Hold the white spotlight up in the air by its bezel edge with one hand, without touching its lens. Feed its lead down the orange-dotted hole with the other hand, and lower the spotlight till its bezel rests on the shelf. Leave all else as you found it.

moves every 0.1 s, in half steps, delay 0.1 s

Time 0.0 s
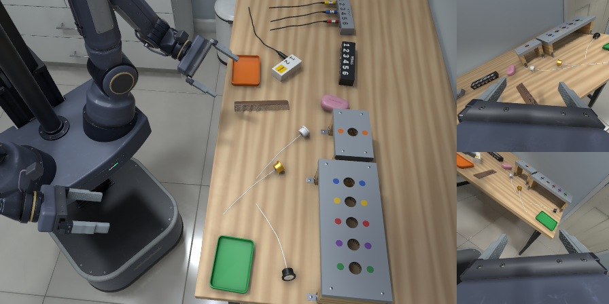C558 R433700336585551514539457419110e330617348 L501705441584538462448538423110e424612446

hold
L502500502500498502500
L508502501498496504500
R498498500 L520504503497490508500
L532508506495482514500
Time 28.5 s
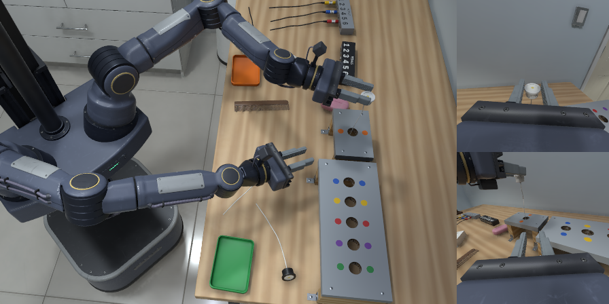C558 R553715382589517541542500409026e426688338 L589686405594510468467501405034e490685489

L496570500
L496570500
L496564500
L496560500
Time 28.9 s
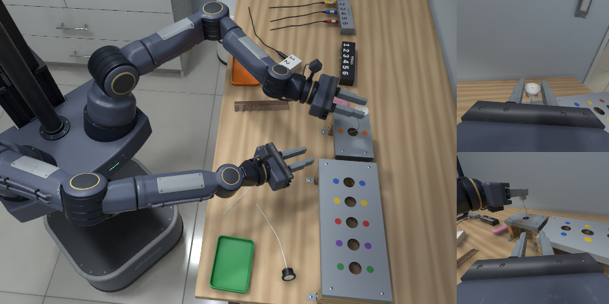C558 R553715382589517541542500409026e426688338 L589701405594510468468501405034e490698489

L496556500
L498548500
L498538500
L498526500
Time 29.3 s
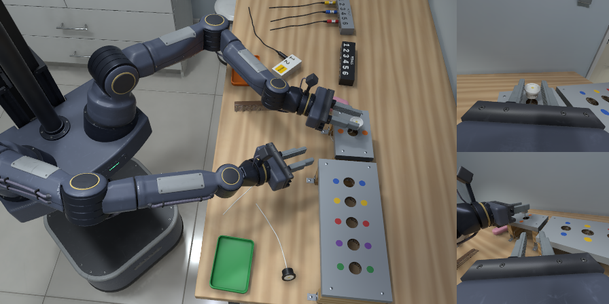C558 R553715382589517541542500409026e426688338 L589712405594510468468501405034e490708489

L496512500
L496502500
hold
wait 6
L498502498
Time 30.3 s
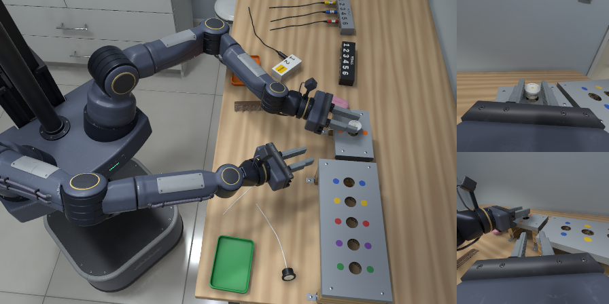C558 R553715382589517541542500409026e426688338 L589714405594510468468501405034e489710489

L498506496
L498506496
L498504498
L498504500
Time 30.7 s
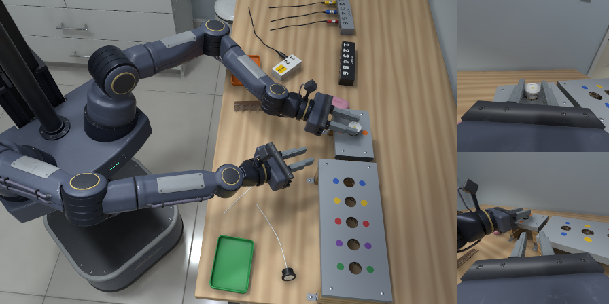C558 R553715382589517541542500409026e426688338 L589715405594510468468501405034e489711488

L498506500
L498506500
L498508500
L496508500
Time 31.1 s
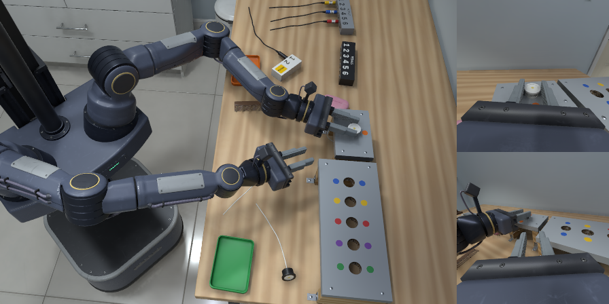C558 R553715382589517541542500409026e426688338 L589717405594510468467501405034e489713488

L496510500
L498510500
L498512500
hold
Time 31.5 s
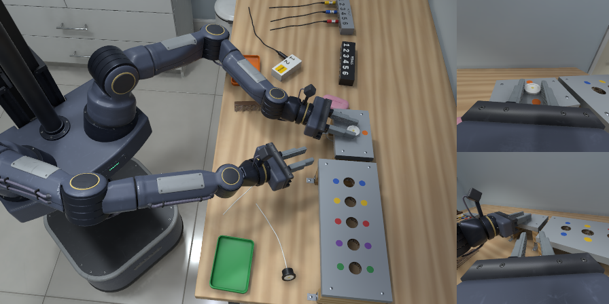C558 R553715382589517541542500409026e426688338 L589720405594510468467501405034e489715488

hold
hold
L498500500502500502518
hold
L498500500500500500500
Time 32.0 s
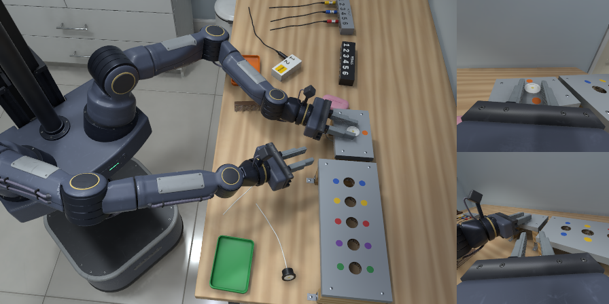C558 R553715382589517541542500409026e426688338 L589720405594510468467501405034e489715488

hold
hold
L496500494
L496498496
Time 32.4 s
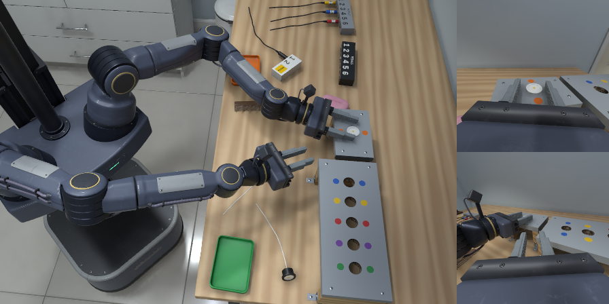C558 R553715382589517541542500409026e426688338 L589720405594510468468501405051e489716488

R496498500 L492488497
L484474501
L465452510
L445442518
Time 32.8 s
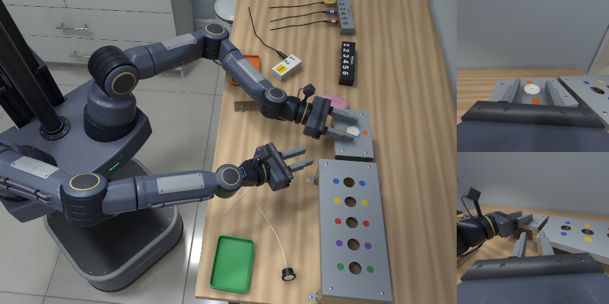C558 R553715381589517541542500409026e426688338 L587717405594510468467501405052e488711490

L433440523
R498498500 L434448525
L445460520
L465474512
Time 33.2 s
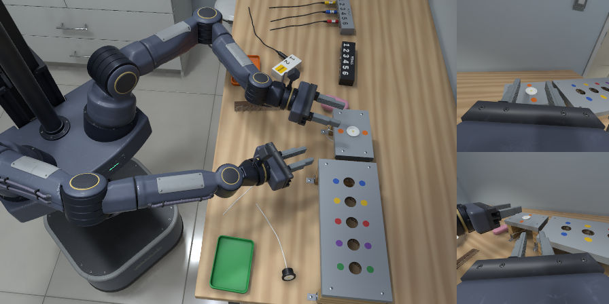C558 R553715382589517541542500409026e426688339 L574706410594510468467501405052e482702499

L482488505
hold
hold
hold
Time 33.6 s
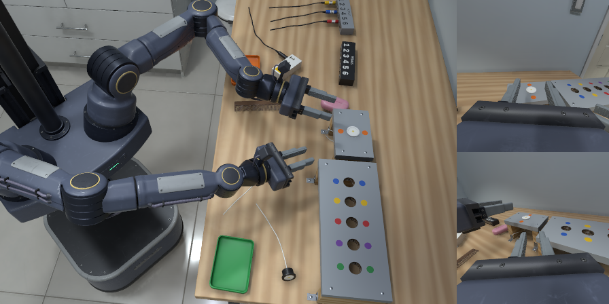C558 R554715382589517541542500409026e426688339 L571704411594510468467501405052e481701500

hold
hold
hold
hold
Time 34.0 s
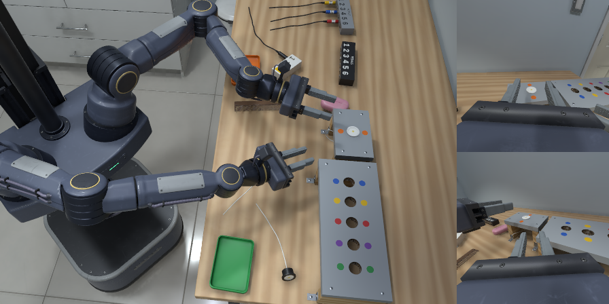C558 R553715382589517541542500409026e426688339 L571704411594510468467501405052e481701500

hold
hold
hold
hold
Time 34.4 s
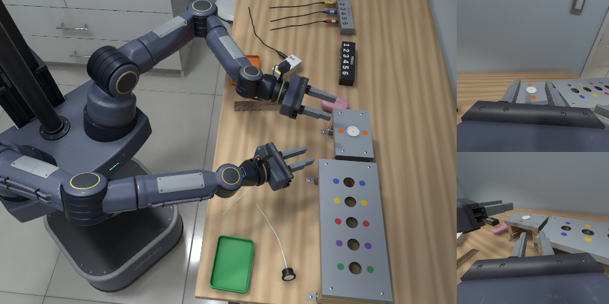C558 R553715382589517541542500409026e426688339 L571704411594510468467501405052e481701500

done
